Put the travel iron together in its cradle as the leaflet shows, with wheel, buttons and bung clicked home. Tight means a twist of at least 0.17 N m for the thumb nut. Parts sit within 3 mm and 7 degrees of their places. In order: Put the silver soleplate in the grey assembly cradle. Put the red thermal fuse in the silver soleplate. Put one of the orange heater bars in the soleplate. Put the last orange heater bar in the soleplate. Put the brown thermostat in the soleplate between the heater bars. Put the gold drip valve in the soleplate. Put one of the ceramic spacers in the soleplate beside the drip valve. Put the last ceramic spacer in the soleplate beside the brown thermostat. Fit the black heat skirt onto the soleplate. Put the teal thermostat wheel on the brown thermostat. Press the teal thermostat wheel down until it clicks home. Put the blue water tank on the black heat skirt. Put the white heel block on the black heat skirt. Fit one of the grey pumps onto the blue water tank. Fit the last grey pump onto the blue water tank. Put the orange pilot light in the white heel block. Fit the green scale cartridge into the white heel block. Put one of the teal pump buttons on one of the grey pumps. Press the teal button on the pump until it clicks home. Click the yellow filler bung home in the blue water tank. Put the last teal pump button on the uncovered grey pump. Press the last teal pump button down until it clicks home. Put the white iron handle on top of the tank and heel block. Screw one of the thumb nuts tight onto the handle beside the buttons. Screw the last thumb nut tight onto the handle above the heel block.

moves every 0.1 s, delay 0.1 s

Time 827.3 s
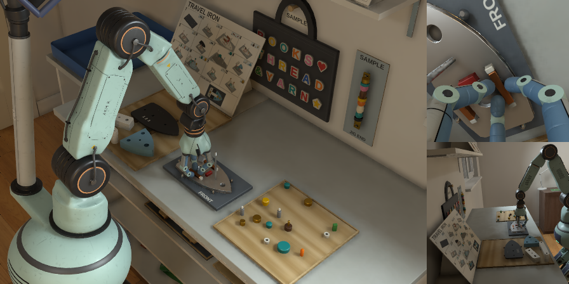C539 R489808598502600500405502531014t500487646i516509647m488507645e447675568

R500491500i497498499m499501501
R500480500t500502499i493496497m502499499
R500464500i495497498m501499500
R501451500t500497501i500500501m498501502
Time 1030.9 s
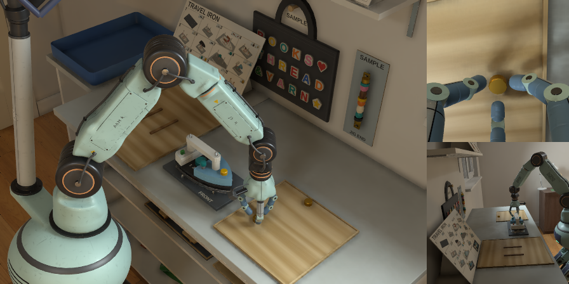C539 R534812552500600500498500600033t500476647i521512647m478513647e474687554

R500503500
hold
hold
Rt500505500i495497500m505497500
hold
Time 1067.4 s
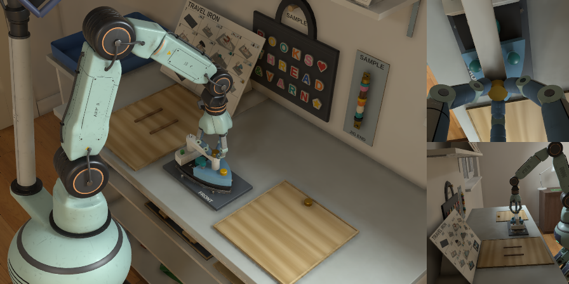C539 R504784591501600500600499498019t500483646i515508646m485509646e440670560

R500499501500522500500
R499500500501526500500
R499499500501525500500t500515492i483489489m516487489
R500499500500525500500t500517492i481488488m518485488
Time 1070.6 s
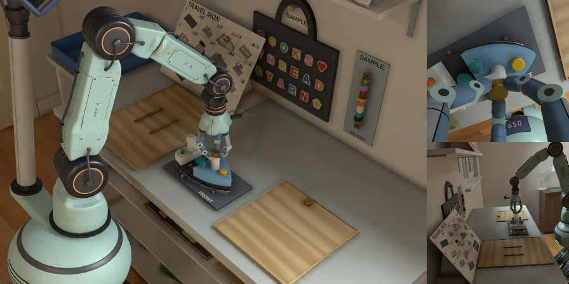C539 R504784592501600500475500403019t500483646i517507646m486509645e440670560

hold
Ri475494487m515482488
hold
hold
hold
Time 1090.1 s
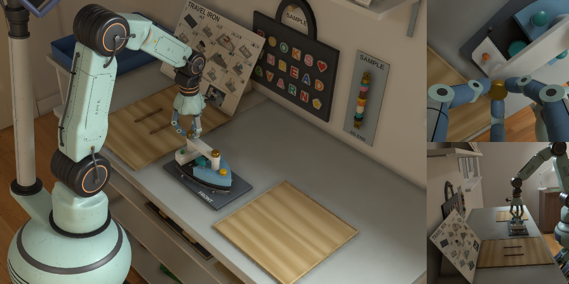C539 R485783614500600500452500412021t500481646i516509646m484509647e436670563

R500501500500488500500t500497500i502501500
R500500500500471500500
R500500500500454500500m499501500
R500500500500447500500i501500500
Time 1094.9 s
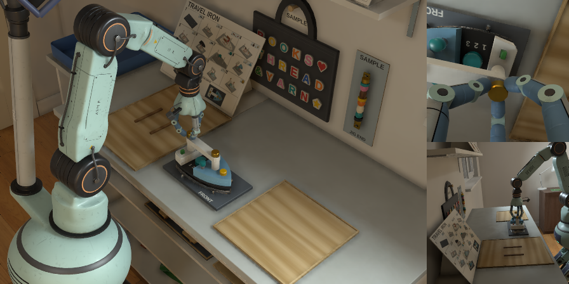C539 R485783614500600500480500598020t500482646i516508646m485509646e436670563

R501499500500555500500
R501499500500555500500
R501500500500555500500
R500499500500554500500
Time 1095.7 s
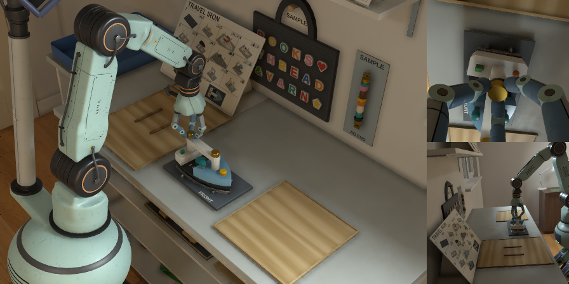C539 R485783614501600500599499513020t500482646i516508646m484509646e436670563

R501500500500555500500
R500499500500555500500
R500499500500555500500
R500500500500554500500
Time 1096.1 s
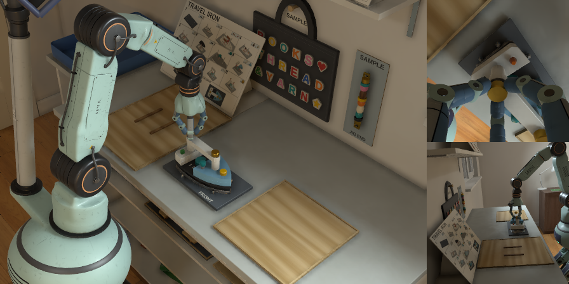C539 R485783614500600500570500429020t500482646i515508646m484509646e436670563

R500499500500554500500
R500499500500554500500
R500500500500555500500
R500499500500555500500
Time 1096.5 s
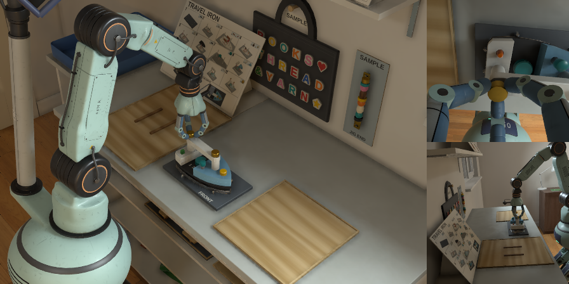C539 R485783614500600500507500400020t500482646i515509646m484509646e436670563

R500499500500552500500
R500500500500532500500
R500499500500511500500
hold
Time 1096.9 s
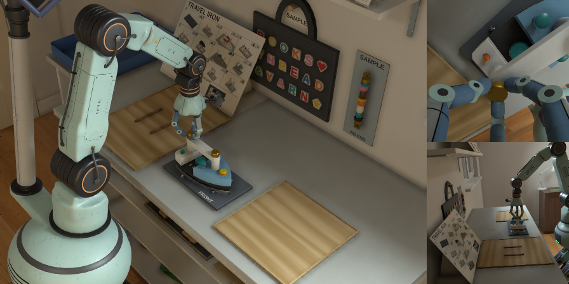C539 R485783614500600500450500414020t500482646i515509647m484509646e436670563

hold
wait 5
R500498500500499500500t500504498i493498497m506497497
R500498500500497500500t500499500i499500500m501500500
R500498500500494500500t500498500i502501500m498501500
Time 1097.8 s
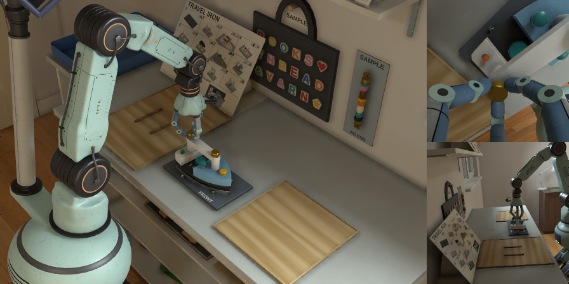C539 R485783614500600500452500412021t500482646i516509647m483510647e436670563

R500498500500488500500t500496500i503502500m497502500
R500499500500471500500
R500500500500455500500t500499500
R500500500500448500500t500499500i502501500
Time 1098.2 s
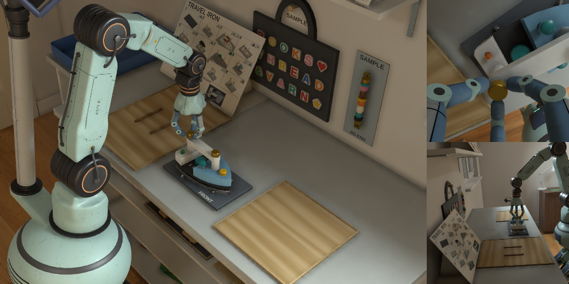C539 R485783614500600500481500402028t500478646i518511647m481511647e436670563

R500500500500446500500
R500500500500446500500
R500501500500446500500
R500501500500445500500
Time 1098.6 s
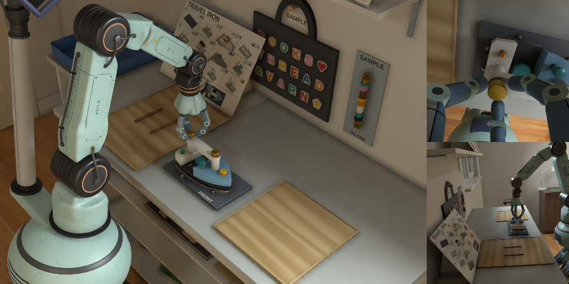C539 R485783614500600500566500425029t500478646i520512647m480511647e436670563

R500500500500446500500
R500500500500445500500
R500500500500446500500
R500500500500446500500
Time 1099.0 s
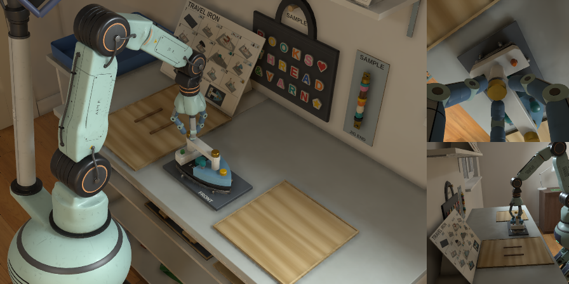C539 R485783614501600500599500487030t500478646i520512647m480511647e436670563

R500500500500446500500
R500500500500445500500
R500500500500446500500
R500500500500446500500
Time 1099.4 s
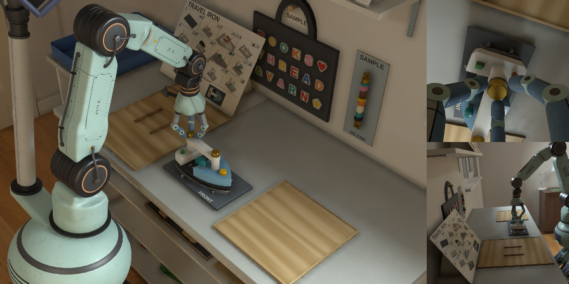C539 R485783614500600501578499563030t500478646i520512647m480511647e436670563

R500500500500446500500
R500500500499445500500
R500500500499446500500
R500500500500446500500
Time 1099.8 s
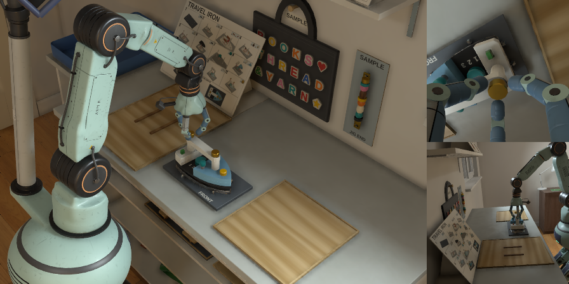C539 R485783614500600500508500600030t500478646i520512647m480511647e436670563

R500500500500446500500
R500500500500446500500
R500500500500446500500
R500500500500447500500
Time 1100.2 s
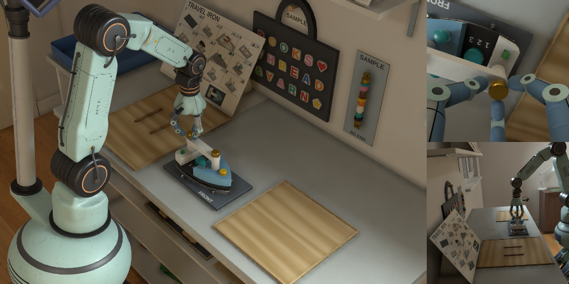C539 R485783614500600500433500574030t500478646i520512647m480511647e436670563

R500500500500446500500
R500500500500446500500
R500500500500445500500
R500500500500445500500
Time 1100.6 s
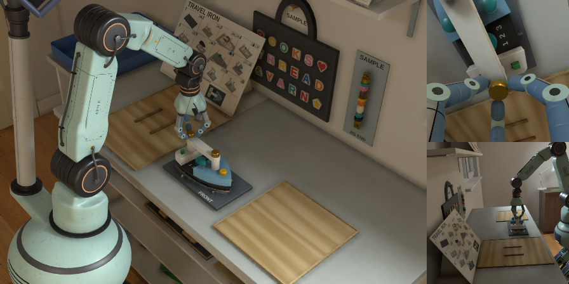C539 R485783614500600500400500503030t500478646i520512647m480511647e436670563

R500500500500449500500
R500500500500468500500
hold
hold
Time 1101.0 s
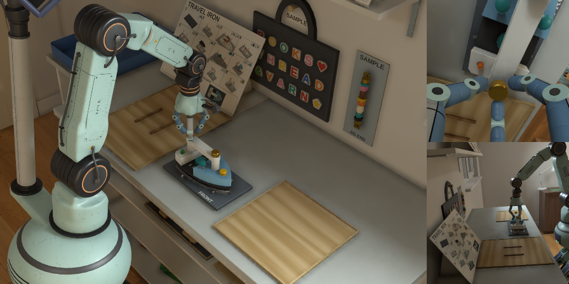C539 R485783614500600500416500447030t500478646i520512647m480511647e436670563

hold
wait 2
R500501500
hold
hold
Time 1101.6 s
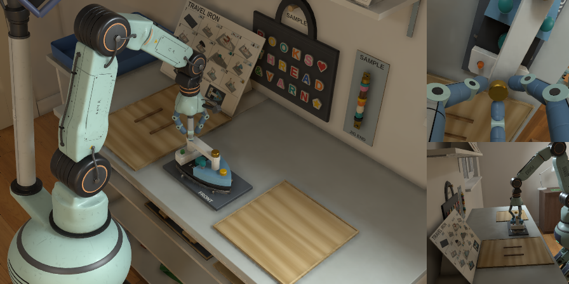C539 R485783614500600500415500447030t500478646i520512647m480511647e436670563

hold
R500500500500501499500t500504501i495497500m504497500
R500500500500503499500
R499500500501505500500t500504500i495497500m505497500
R500500500501510500500t500501499i498499499m502499499
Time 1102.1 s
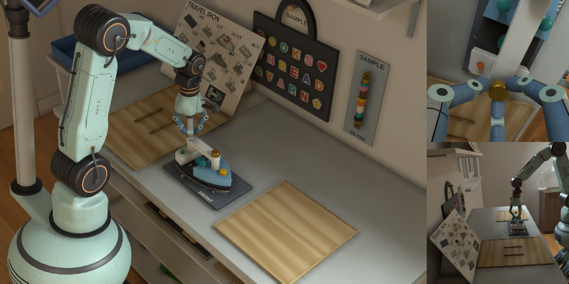C539 R485783614501600501413501450023t500481647i517510647m483510647e436670563

R500500500500527500500t500504498i494497497m505497497
R500501500500545500500t500507497i489494495m509494495
R500500500500553500500t500508496i488494494m510493494
R500500500500554500500t500508496i487495493m511492494
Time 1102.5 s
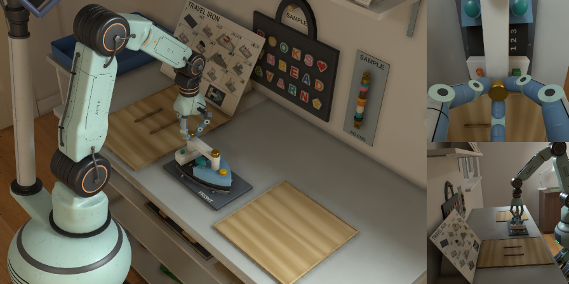C539 R485783614501600500400501506020t500482646i516508647m484510646e436670563

R500500501500554500500t500508497i488495494
R500500501500554500500
R500500500500554500500
R500500500501555500500i487496494m510493495
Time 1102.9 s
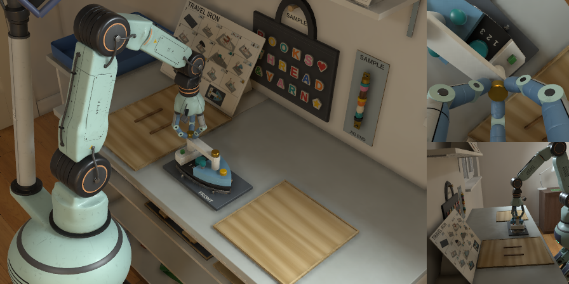C539 R485783614501600500443501582020t500483646i516508646m484509646e436670563

R501500500501555500500
R501499500500555500500
R501500501500554501500
R501500501500555500500
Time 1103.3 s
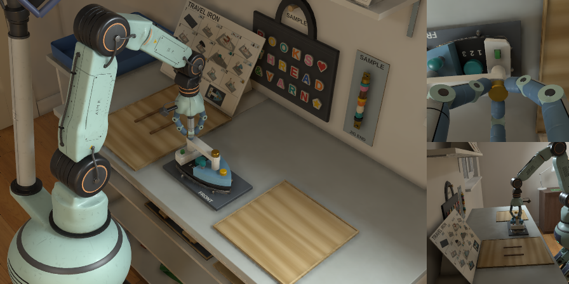C539 R485783614500600500522500598020t500483646i516508646m484509646e436670563

R501500500500555500500
R501500500501554500500
R501500500501555500500
R501500500500554500500
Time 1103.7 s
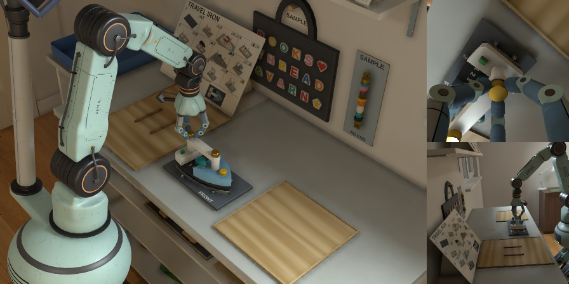C539 R485783614500600500581500559020t500483646i516508646m484509646e436670563

R501500500500554500500
R501500500500555500500
R501500500500555500500
R501500500500554500500
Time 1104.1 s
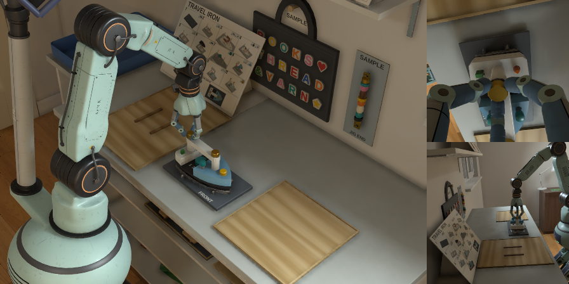C539 R485783614500600500598500482020t500482646i516508646m484509646e436670563

R500500500500554499500
R500500500500554499500
R500500500500554500500
R500500500500555500500
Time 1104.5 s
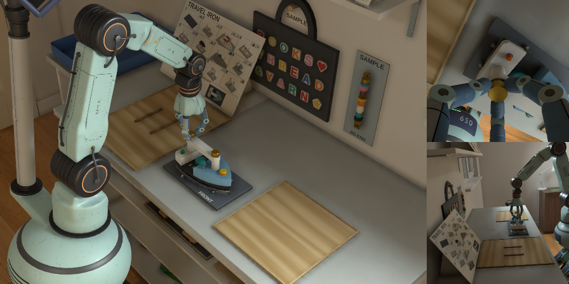C539 R485783614500600500545500411020t500483646i515508646m484509646e436670563

R500500500500555500500i487497494m510492494
R500500500500554500500
R500500500500554500500
R500500500500550500500
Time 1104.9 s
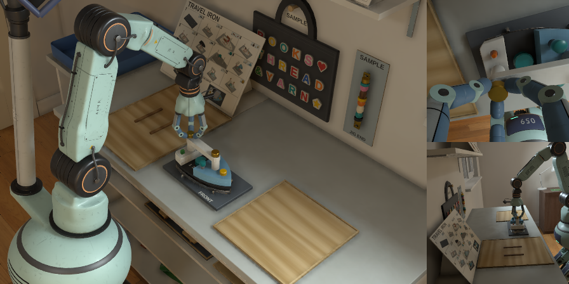C539 R485783614500600501476501403020t500483646i515509646m483508646e436670563

R500499500500532500500
R500499500500511500500
Rt500505498i492497497m508495497
hold
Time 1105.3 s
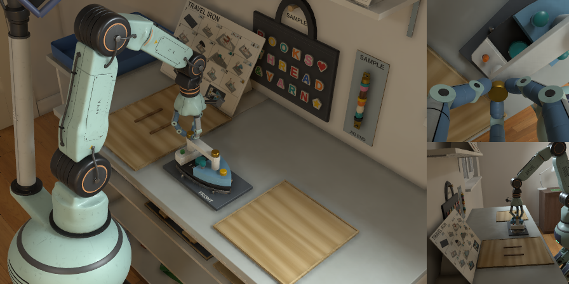C539 R485783614500600501450501413020t500483646i515510647m483509647e436670563

Rt500504498i494498497m506496497
R499500500500499500500t500501500i498499499m502498499
R499500500500497500500t500499500i501500500m499500500
R499500500500494500500t500497500i502502500m497501500
R500499500500488500500t500497500i502502500m497502500
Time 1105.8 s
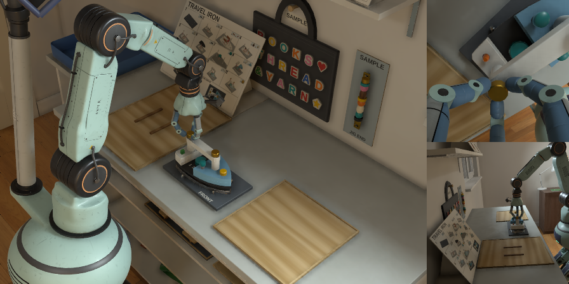C539 R485783614500600501454501411024t500481647i517510647m482509647e436670563

R500499500500471500500
R500500500500455500500t500498500i502501500m499501500
R500500500500448500500
R500500500500446500500
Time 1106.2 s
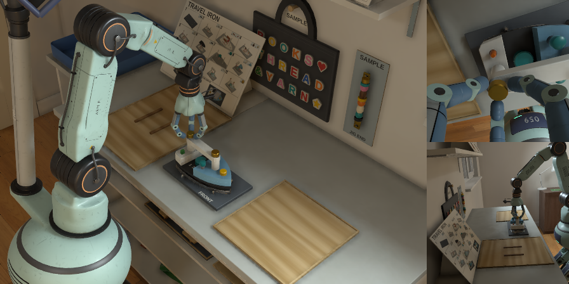C539 R485783614500600501511501401029t500478647i519512647m480511647e436670563

R500500500500446500500t500499500i501500500m500501500
R500500500500445500500
R500500500500446500500
R500500500500446500500
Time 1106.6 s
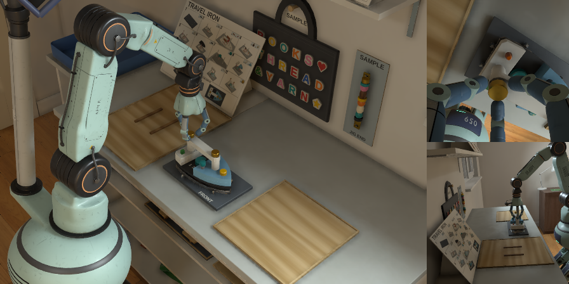C539 R485783614500600500585500448030t500477647i520512647m480512647e436670563

R500500500500445500500
R500500500500446500500
R500500500500446500500
R500500500500446500500
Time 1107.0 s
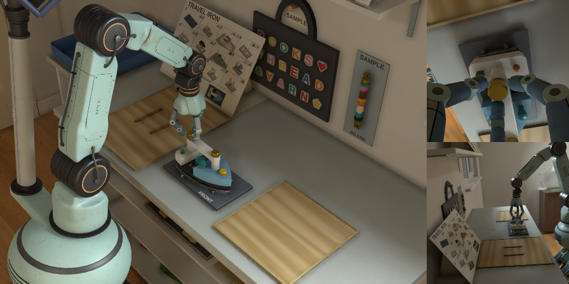C539 R485783614500600500596500526030t500477647i520512647m480512647e436670563

R500500500500446500500
R500500500500446500500
R500500500500446500500
R500500500500446500500
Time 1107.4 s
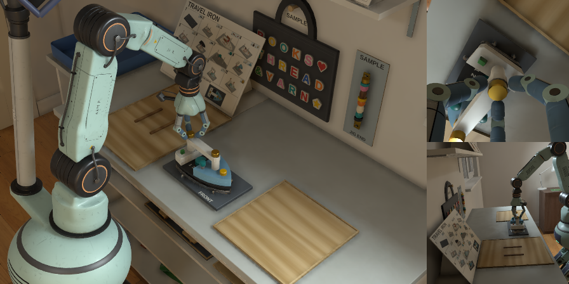C539 R485783614500600500548499588030t500477647i520512647m480512647e436670563

R500500500500446500500
R500500500499445500500
R500501500499446500500
R500501500500446500500
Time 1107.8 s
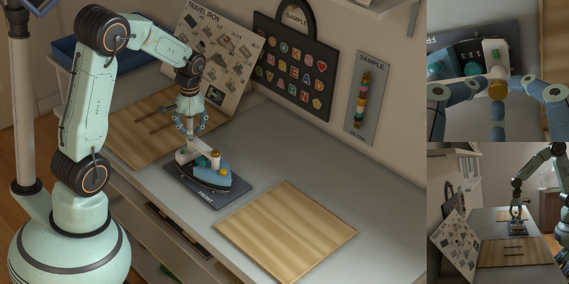C539 R485783614500600500469500595030t500477647i520512647m480512647e436670563

R500500500500446500500
R500499500500445500500
R500500500500445500500
R500500500500446500500
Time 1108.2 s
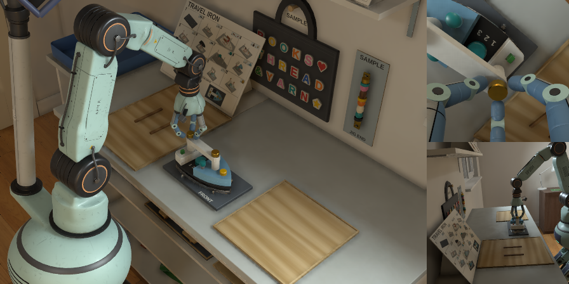C539 R485783614500600500414500551030t500477647i520512647m480512647e436670563

R500500500500445500500
R500500500500446500500
R500500500500446500500
R500500500500449500500
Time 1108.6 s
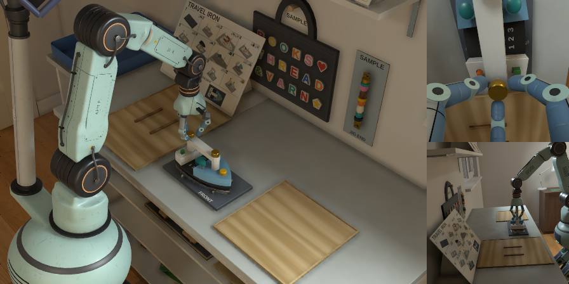C539 R485783614500600500404500472030t500477647i520512647m480512647e436670563

R500500500500469500500
R500500500500489500500
hold
hold
